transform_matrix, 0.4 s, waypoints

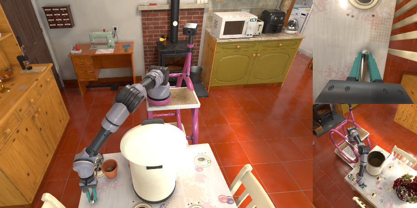R 827 -511 786, 25 2 -97, 6 -100 0, 19. Camera 1368 -192 1793, -80 5 -59, 8 100 -2
matrix: 0.967 0.058 0.249 0.827 0.056 -0.998 0.017 -0.511 0.249 -0.002 -0.968 0.786; gripper: 0.019

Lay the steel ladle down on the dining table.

matrix: 0.965 0.058 0.255 0.828 0.056 -0.998 0.017 -0.511 0.255 -0.002 -0.967 0.787; gripper: 0.040
